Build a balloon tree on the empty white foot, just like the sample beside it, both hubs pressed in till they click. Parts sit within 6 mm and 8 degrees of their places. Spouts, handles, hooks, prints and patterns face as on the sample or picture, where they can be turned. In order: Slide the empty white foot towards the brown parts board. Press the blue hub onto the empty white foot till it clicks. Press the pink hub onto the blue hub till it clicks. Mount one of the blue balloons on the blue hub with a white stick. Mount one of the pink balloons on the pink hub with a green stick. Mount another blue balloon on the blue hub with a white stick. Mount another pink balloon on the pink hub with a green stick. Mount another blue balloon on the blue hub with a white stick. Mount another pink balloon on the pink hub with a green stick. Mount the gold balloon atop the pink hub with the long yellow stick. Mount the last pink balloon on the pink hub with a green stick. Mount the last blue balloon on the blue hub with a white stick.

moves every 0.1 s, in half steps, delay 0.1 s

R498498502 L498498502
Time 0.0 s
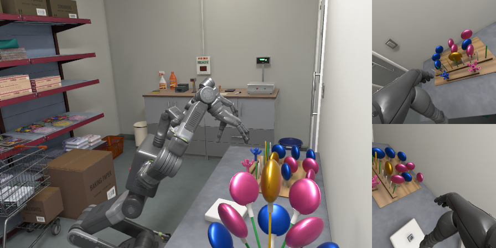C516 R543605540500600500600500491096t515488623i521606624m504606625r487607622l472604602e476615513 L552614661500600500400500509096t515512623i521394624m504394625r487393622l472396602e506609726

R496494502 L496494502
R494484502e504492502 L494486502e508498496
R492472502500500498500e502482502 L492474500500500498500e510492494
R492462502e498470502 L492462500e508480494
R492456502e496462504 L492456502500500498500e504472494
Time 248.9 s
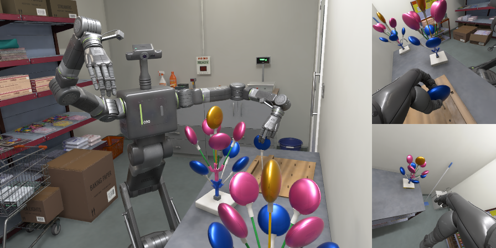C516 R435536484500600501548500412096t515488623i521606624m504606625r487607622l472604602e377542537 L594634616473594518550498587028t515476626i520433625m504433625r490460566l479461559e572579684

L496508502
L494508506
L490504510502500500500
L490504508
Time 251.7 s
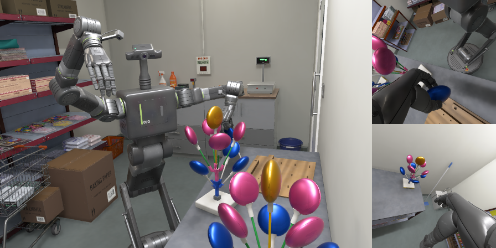C516 R435536484500600500548500412096t515488623i521606624m504606625r487607622l472604602e377542537 L543616611534593515581463545032t515477626i522431625m504429626r490460566l479461559e572574683

L386480467507534482500
L388482461509538484500
L390486455509540484500
L392490451511542481500e463428322
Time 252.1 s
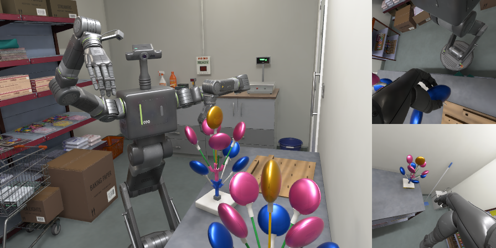C516 R435536484500600501548500412096t515488623i521606624m504606625r487607622l472604602e377542537 L522613604549587510584450522032t515477626i522430625m504430627r490460566l479461559e574562655

L393494445513544481500e441432319
L403496441515546481500
L411502436519548481500
L429508437521550483500
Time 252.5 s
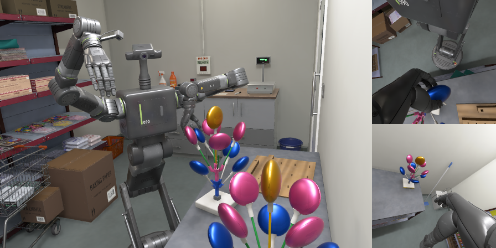C516 R434537483500600501548501412096t515488623i521606624m504606625r487607622l472604602e377542537 L504612591562579502579439490032t515477626i522430625m504430627r490460566l479461559e560552621

L445512441521550485500
L463516446521548487500
L476516453521544489500e435512431
L490516462520538491500e450514450
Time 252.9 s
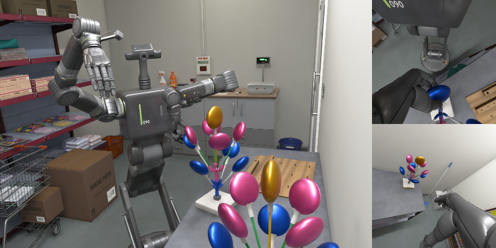C516 R434537483500600501548501412096t515488623i521606624m504606625r487607622l472604602e377542537 L495615580568573493564436458032t515477626i522430625m504430627r490460566l479461559e545553602

L497516472516532493500e464512466
L505518482510520496500
L509518488
L510510494
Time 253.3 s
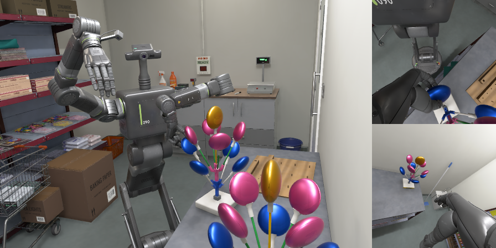C516 R434537483500600501548500412096t515488623i521606624m504606625r487607622l472604602e377542537 L495618575569571488554438443032t515477626i522430625m504430627r490460566l479461559e541556598

L506502500500500500500
hold
L500498504
hold
hold
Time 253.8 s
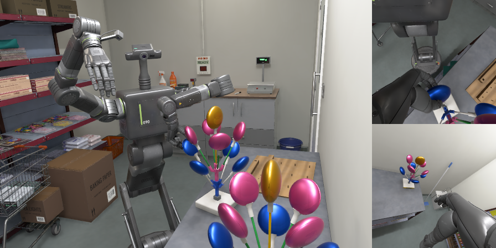C516 R434537483500600501548501412096t515488623i521606624m504606625r487607622l472604602e377542537 L496619574569571488554438443032t515477626i522430625m504430627r490460566l479461559e541556597

hold
L502500506
hold
hold
hold
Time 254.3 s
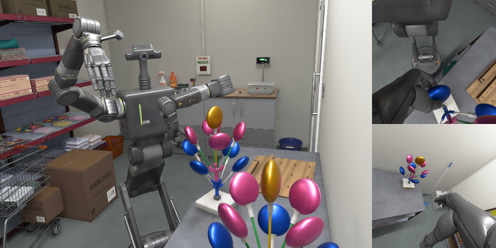C516 R434537483500600501548501412096t515488623i521606624m504606625r487607622l472604602e377542537 L496619574569571488554438443032t515477626i522430625m504430627r490460566l479461559e541556598

L504502504494502500500
L508504504488506503500
L510506504486508503500
L508504504488508503500
L504504504
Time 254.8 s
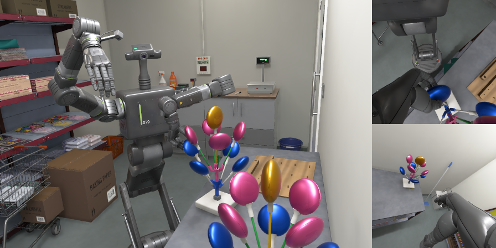C516 R434537483500600501548501412096t515488623i521606624m504606625r487607622l472604602e377542537 L497620574568571481553435446032t515477626i522430625m504430627r490460566l479461559e544556600

hold
hold
hold
hold
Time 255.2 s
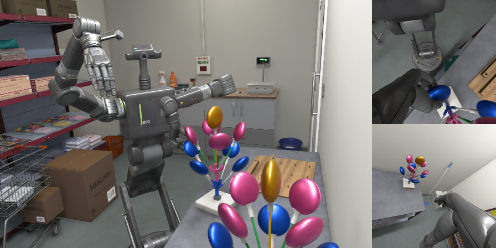C516 R434537483500600501548501412096t515488623i521606624m504606625r487607622l472604602e377542537 L497621574567571479553434446032t515477626i522430625m504430627r490460566l479461559e544556600

hold
L504498502
hold
hold
L502502502
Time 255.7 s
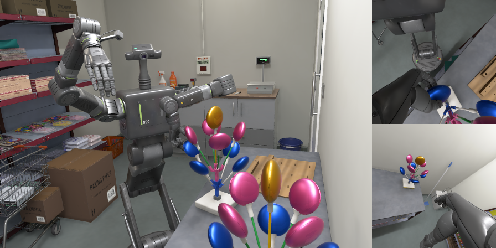C516 R434537483500600501548501412096t515488623i521606624m504606625r487607622l472604602e377542537 L498621574567571479553434446032t515477626i522430625m504430627r490460566l479461559e544557600

L504504500
L506506500
L506508498
L506510500
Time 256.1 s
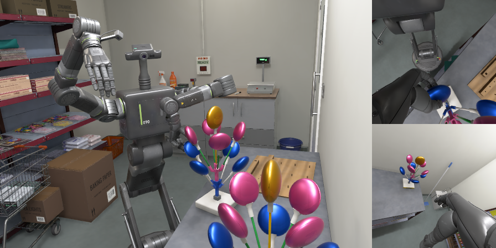C516 R434537483500600501548501412096t515488623i521606624m504606625r487607622l472604602e377542537 L498622574567571479553434446032t515477626i522430625m504430627r490460566l479461559e545557600

L506510498498500500500
L508510498
L510510496
L510512496
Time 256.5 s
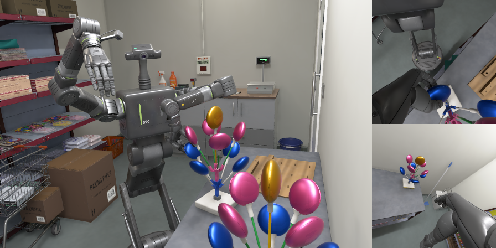C516 R434536484500600501548500412096t515488623i521606624m504606625r487607622l472604602e377542537 L499624573567571479553434446032t516477626i522430625m504430627r490460566l479461559e545559600

L510512496
L510510496
L510510496
L508508498
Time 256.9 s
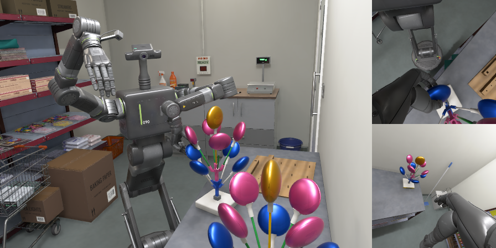C516 R434537484500600501548500412096t515488623i521606624m504606625r487607622l472604602e377542537 L500625572567571478553434446032t516477626i522430625m504430627r490460566l479461559e546560600

L502498502
hold
hold
hold
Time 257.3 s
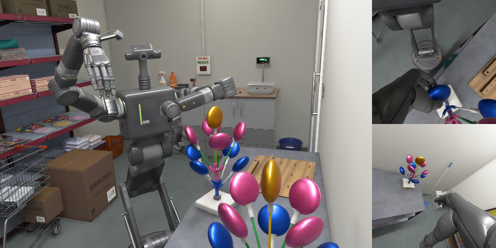C516 R434537484500600501548501412096t515488623i521606624m504606625r487607622l472604602e377542537 L500625572567571478553434446032t516477626i522430625m504430627r490460566l479461559e546560600

hold
hold
L502498504t499496498i499506499m500505499
Lt500498500i500502500m500502500
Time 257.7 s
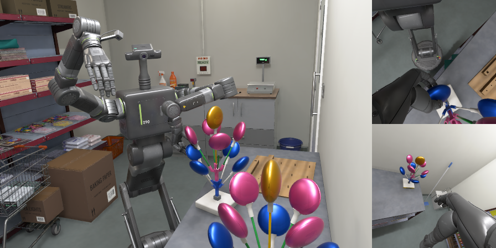C516 R434537484500600501548500412096t515488623i521606624m504606625r487607622l472604602e377542537 L500625572567571479553434446032t516477626i522430625m504430627r490460566l479461559e546560600

Lt500499500i500499500m500499500
L500496504t501499500i500498500m500498500
L492488506t501500500i500497500m500497500
L485478511t500502500i500497500m500497500
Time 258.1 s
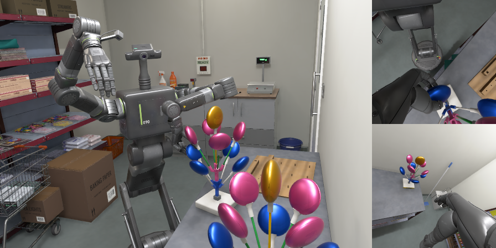C516 R434537483500600501548501412096t515488623i521606624m504606625r487607622l472604602e377542537 L500625572567571479553434446036t516479626i522429626m503428627r490460566l479461559e546559600

L471460519t500505500i500495500m500495500
L459446526t499509499i501490500m501492499
L446434537t499511498i501486500m502488499
L440432545t499511498i501486500m502488499
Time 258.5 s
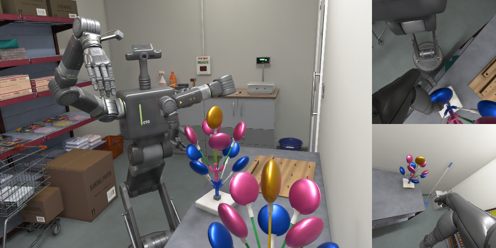C516 R434537483500600501548501412096t515488623i521606624m504606625r487607622l472604602e377542537 L494617575567571478553434446050t516486626i523420626m504421626r490460566l479461559e541554599

L439436555t499507499i501492500m502493499e458450494
L443446561t500503500i500499500m501498500
L453458556i500503500
L460468548m500501500
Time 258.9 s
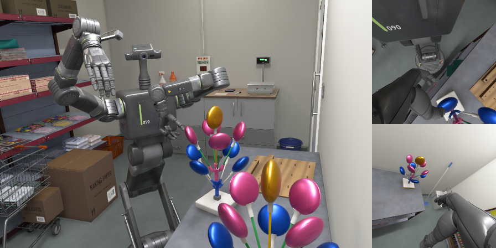C516 R434537483500600501548501412096t515488623i521606624m504606625r487607622l472604602e377542537 L482606585567571478552434446068t515494625i523411626m506412626r490460566l479461559e534545598

L472476533
L481484523
L491490512
hold
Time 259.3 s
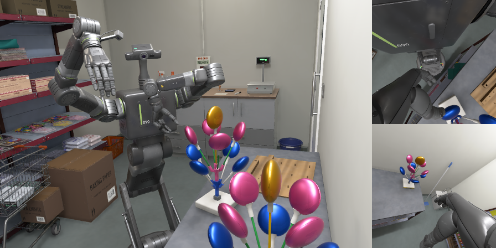C516 R434537483500600501548501412096t515488623i521606624m504606625r487607622l472604602e377542537 L477602591567571478552434446067t515494625i523413626m506413625r490460566l479461559e530543597

hold
hold
hold
hold
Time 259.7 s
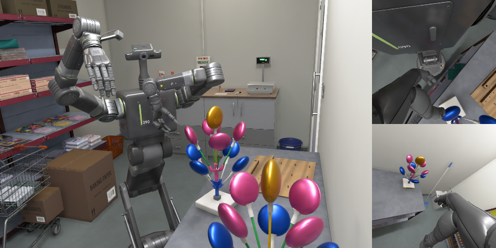C516 R434537483500600501548501412096t515488623i521606624m504606625r487607622l472604602e377542537 L476601591567571478553434446067t515494625i523413626m506413625r490460566l479461559e530543597

hold
hold
hold
hold
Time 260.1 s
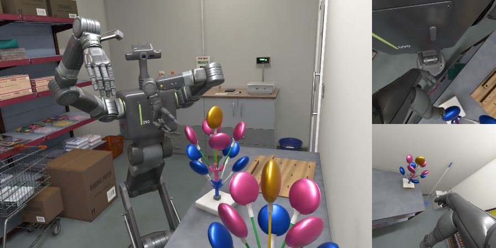C516 R434537483500600501548501412096t515488623i521606624m504606625r487607622l472604602e377542537 L476601591567571479553434446067t515494625i523413626m506413625r490460566l479461559e530543597

done
